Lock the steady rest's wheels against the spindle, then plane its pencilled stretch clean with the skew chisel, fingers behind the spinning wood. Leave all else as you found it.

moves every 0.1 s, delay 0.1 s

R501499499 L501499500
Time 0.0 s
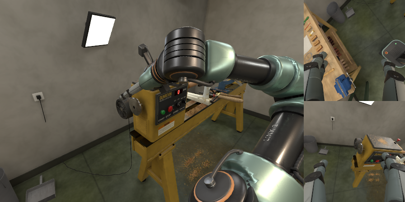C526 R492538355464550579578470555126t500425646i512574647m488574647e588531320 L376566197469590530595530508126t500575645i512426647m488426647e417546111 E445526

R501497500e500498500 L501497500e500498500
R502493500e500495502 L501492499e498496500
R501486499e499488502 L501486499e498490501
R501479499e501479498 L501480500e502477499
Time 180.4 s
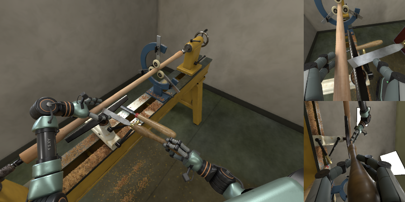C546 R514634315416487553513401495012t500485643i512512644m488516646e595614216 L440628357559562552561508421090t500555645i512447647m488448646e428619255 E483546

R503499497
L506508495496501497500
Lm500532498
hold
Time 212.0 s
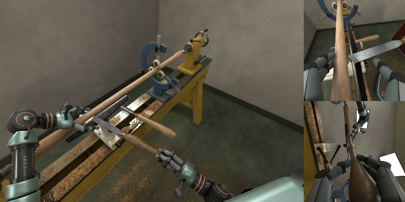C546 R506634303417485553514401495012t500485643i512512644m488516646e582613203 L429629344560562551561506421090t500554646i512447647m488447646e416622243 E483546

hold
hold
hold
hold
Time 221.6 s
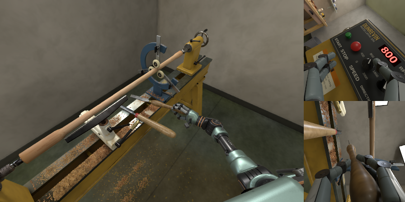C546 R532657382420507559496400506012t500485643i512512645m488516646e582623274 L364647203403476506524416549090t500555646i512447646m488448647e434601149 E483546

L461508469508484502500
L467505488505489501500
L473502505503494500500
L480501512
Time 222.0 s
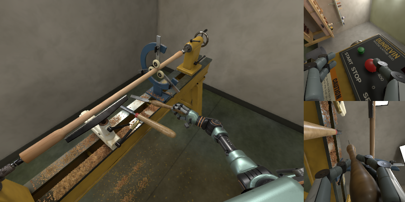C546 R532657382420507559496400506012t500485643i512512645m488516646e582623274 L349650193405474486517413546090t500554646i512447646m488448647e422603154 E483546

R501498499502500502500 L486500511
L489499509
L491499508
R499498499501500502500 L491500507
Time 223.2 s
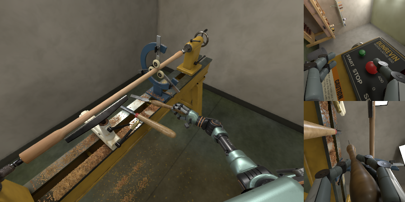C546 R532657382420506559497400506012t500485643i512512645m488516646e582623274 L354650189405474485516412545090t500555646i512447646m488448647e423602153 E483546

L504500495
hold
hold
hold
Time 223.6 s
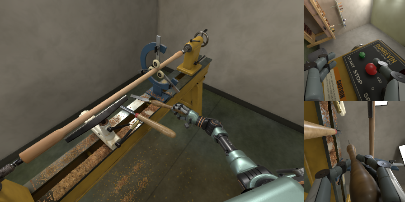C546 R532657382420506559497400506012t500485643i512512645m488516646e582623274 L356650187405474485516412545089t500554646i512447646m488448647e425601151 E483546

hold
R500497498 L501499498
R499497498 L501499497
R498497499 L500500497
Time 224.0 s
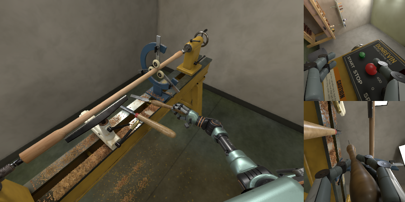C546 R532656382420506559497400505012t500485643i512512645m488516646e582623274 L356650187405474485516412545089t500554646i512447646m488448647e425601151 E483546

R499498499
hold
hold
hold
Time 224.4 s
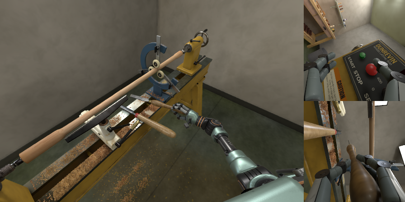C546 R532656382420506559497400506012t500485643i512512645m488516646e582623274 L356650186405474485516412545089t500554646i512447646m488448647e425601151 E483546

R497502500500501501500
R494507503498502501500
R490512505496503501500
R487515507496504500500
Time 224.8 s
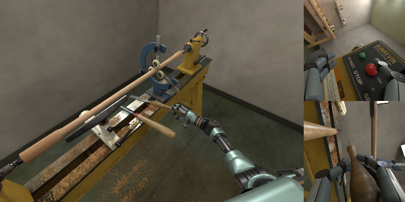C546 R530659384421508561497400509012t500485643i512512645m488516646e580623275 L356650186405474485516412545089t500554646i512447646m488448647e425601151 E483546

R486517508495504500500
R487518507495504500500
R490516505496503499500
R493515503497502499500
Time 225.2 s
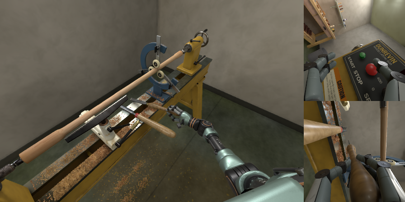C546 R525667387425515564495402517012t500485643i512512645m488516646e574624277 L356650186405474485516412545089t500554646i512447646m488448647e426601151 E483546

R496513502497501499500
R499514500497500498500
R500514499497499497500
R500515499497499497500
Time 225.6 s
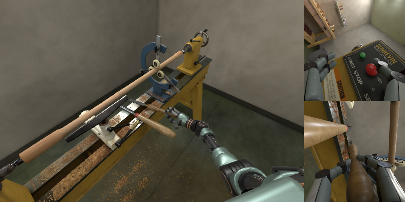C546 R524673388426520564492403522012t500485643i512512645m488516646e570624281 L356650186405474485516412545089t500554646i512447646m488448647e425601151 E483546

R500516500497499496500
R500516500497498495500
R500515499497498495500
R501515500496499495500t500524488m500483493
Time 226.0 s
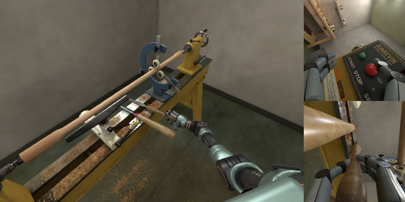C546 R523681388425527561486404526012t500483645i512511644m488514645e567622286 L356650186405474485516412545089t500554646i512447646m488448647e425601151 E483546

R501515500496499496500
R500512500497499496500t500523488i500491496m500486495
R500508500t500521490i500493497m500488496
Rt500523488i500490496m500485495
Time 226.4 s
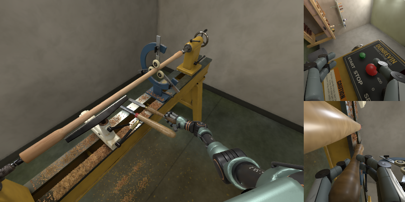C546 R523685388426530560484405528013t500483645i512512644m488515645e566620289 L356650187405474485516412545089t500554646i512447646m488448647e425601151 E483546

Rt500524487i500487495m500482494
hold
Rt500520490i500489496m500485495
Rt500508497i500496499m500494499
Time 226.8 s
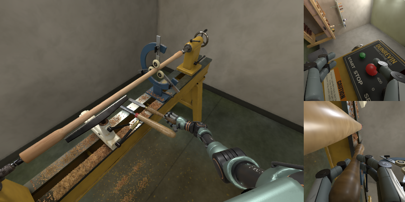C546 R523686388426530560484405528013t500484645i512513644m488516645e565620290 L356650187405474484516412545089t500554646i512447646m488448647e425601151 E483546

Rt500499500i500501500m500501500
Rt500498500i500502500m500502500
Rt500497500i500503500m500503500
Rt500496500i500504500m500503500
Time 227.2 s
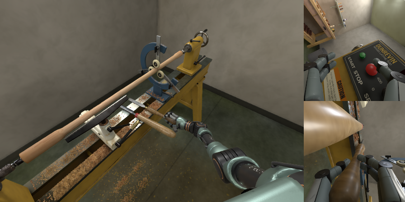C546 R523686388426532559482406529018t500482645i512515644m488518645e565620289 L356650186405474484516412545089t500554646i512447646m488448647e425601151 E483546

Rt500487500i500514501m500512500
R500499500t500481500i500522502m500519501
Rt500481500i500516502m500514501
Rt500485499i500508501m500507501
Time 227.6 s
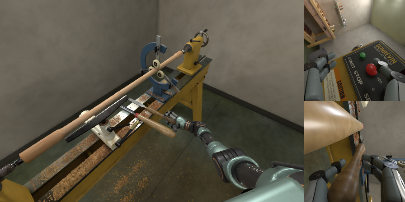C546 R523686388426533559482406529051t500464645i512532646m488534646e565620290 L356650186405474485516412545089t500554646i512447646m488448647e425601151 E483546

Rt500498500
Rt500504500m500499500
hold
Rt500504500
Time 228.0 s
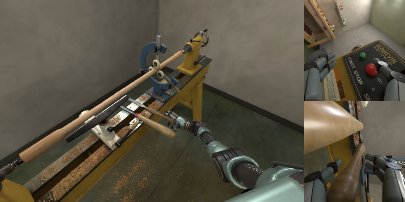C546 R523686388426533559481406529055t500462645i512534646m488535647e565620290 L356650186405474485516412545089t500554646i512447646m488448647e425601151 E483546

hold
hold
hold
hold
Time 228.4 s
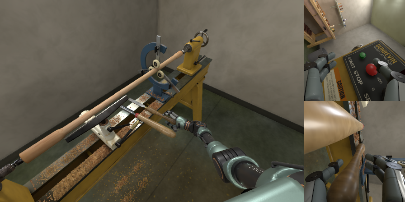C546 R523686388426533559481406529053t500464645i512534646m488534647e565620290 L356650186405474485516412545089t500554646i512447646m488448647e425601151 E483546

R501499499
R506498495
R512497490
R517497486
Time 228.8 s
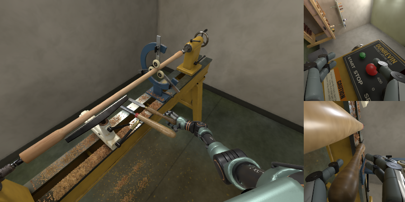C546 R525686387426533559481406529052t500464645i512534646m488534647e566620289 L356650186405474485516412545089t500554646i512447646m488448647e426601151 E483546

R519497484
R520497484
R519497485
R518497486
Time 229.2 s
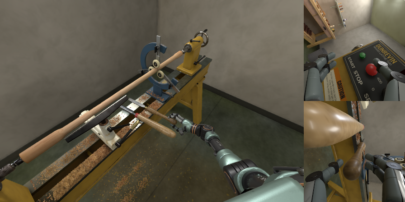C546 R532685381426533559481406529052t500464645i512534646m488534647e573623281 L356650187405474484516412545089t500554646i512447646m488448647e425601151 E483546

R519497485
R520495485
R521493486
R523490486
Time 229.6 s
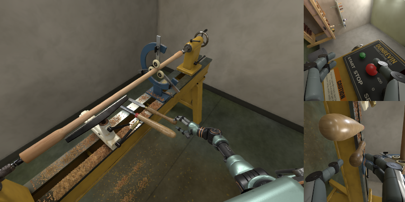C546 R540684376426533559481406529052t500464645i512534646m488534647e580624274 L356650186405474485516412545089t500554646i512447646m488448647e425601151 E483546

R526487485
R526487486
R522488488
R512492494
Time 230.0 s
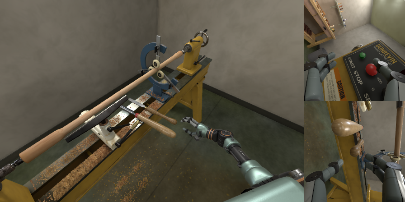C546 R550679370426533559481406529052t500464645i512534646m488534647e590622267 L356650187405474484516412545089t500554646i512447646m488448647e425601151 E483546

R505496498
R500499500
hold
hold
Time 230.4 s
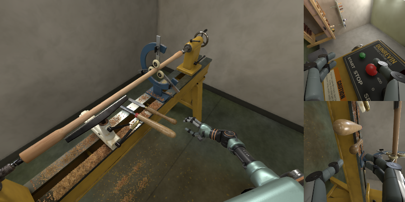C546 R552678369426533559481406529052t500464645i512534646m488534647e594620265 L356650187405474485516412545089t500554646i512447646m488448647e425601151 E483546

hold
R500500500
R500501501
hold
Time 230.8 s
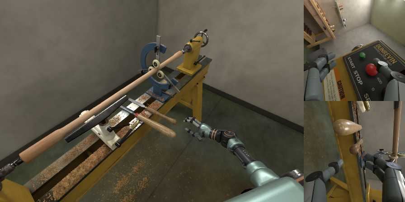C546 R552678369426533559481406529052t500464645i512534646m488534647e593620265 L356650187405474484516412545089t500554646i512447646m488448647e425601152 E483546

hold
hold
R500490503500497498500t500497500i500504500m500504500
R498480507501493496500t500488500i500512500m500512500
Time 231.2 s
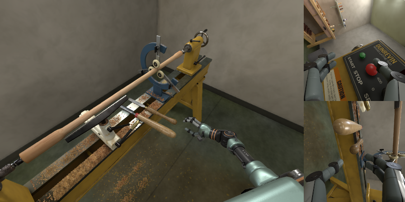C546 R552678369426533559481406529052t500464645i512534646m488534647e593620265 L356650186405474485516412545089t500554646i512447646m488448647e425601151 E483546

R496466512502489493500t500480500i500521500m500520500
R495459514502487491500t500473500i500525500m500526500
R494452515501486490500t500472500i500527500m500525500
R493450514501486489500t500481500i500519500m500519500
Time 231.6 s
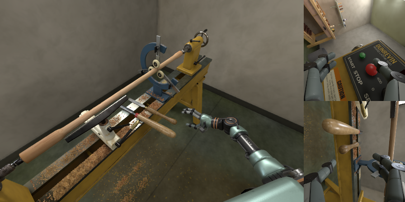C546 R550664374422540547467408523097t500442646i512556647m488556647e597616270 L356650187405474485516412545089t500554646i512447646m488448647e425601151 E483546

R491448512501486488500t500491501i500511500m500511500
R490446510502487488500t500495500i500506500m500507500
R490447507502488487500t500496500
R490446505502489487500t500498500
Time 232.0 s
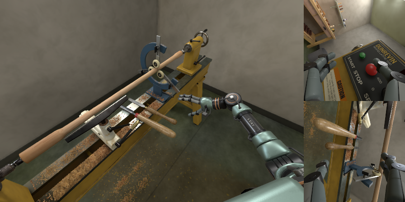C546 R547643379422553534448415514126t500426646i512573647m488573647e601610279 L356650186405474485516412545089t500554646i512447646m488448647e425601151 E483546

R490445503502490487500t500499500
R490445501502490487500
R489446498502491487500
R489446495503492487500
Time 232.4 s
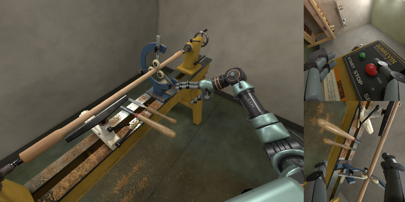C546 R543619379431568524430429501126t500424646i512574647m488574647e599602292 L356650186405474484516412545089t500554646i512447646m488448647e425601151 E483546

R490446493503493487500
R490446491503494488500
R490446489504494488500
R492450487504495488500
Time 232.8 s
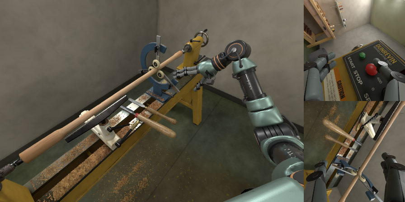C546 R539600377441578521420441493126t500424646i512574647m488574647e595599300 L356650186405474484516412545089t500554646i512447646m488448647e425601151 E483546

R494460488503496491500
R496471491502497494500
R498485495501499497500
hold
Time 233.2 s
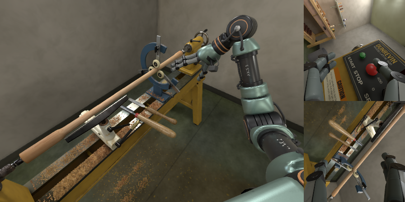C546 R538585373449583522414451486126t500424646i512574647m488574647e588594308 L356650186405474484516412545089t500554646i512447646m488448647e426601151 E483546

hold
hold
B502498504
R500499498 B507494514
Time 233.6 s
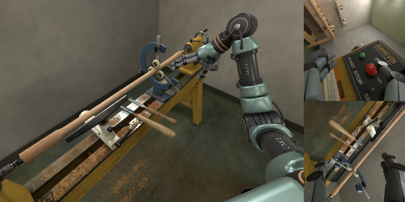C546 R537585373450583522414452487126t500424646i512574647m488574647e586593309 L356650186405474485516412545089t500554646i512447646m488448647e425601151 E483546

B516487528
B525480544
B533474556
B538470566
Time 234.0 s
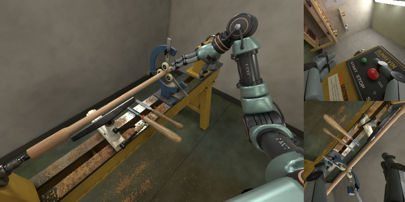C546 R538584373450583523414452486126t500424646i512574647m488574647e588594307 L356651187405474484516412545089t500554646i512447646m488448647e424601153 E483546

B542468573
B542468575
B543467576
R497498498 B540469570
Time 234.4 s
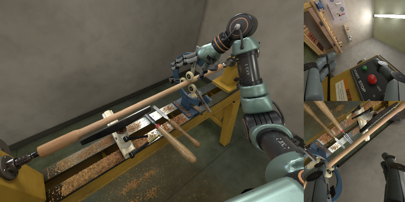C546 R537585373449583522414451487126t500424646i512574647m488574647e587593304 L356650186405474485517412545089t500554646i512447646m488448647e422601150 E483546

B536472564
B529478552
B521483539
B514489524
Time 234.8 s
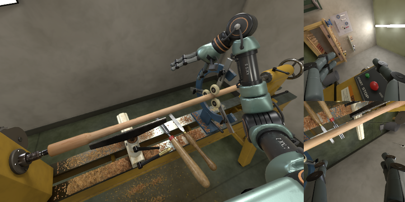C546 R537585372449583522414451487126t500424646i512574647m488574647e587593305 L356650186405474485517413545089t500554646i512447646m488448647e423601149 E483546

hold
hold
hold
hold
